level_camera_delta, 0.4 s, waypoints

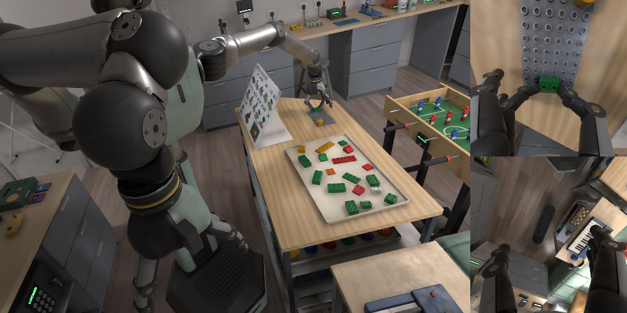R -120 347 215, 0 100 0, 72 0 69, 126, tips 0 -75 145, 23 74 147, 0 74 147, -23 74 147. L 303 798 1395, 1 100 0, -98 1 -17, 25, tips 0 22 144, 23 -78 145, 0 -21 145, -23 -78 145. Base. Camera 1631, -11 60 79, 99 17 0

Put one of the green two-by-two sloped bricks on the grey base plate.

R500500500500500500500 L500504500501500500485t500478491i500500500m500533485r500499500 B500500500
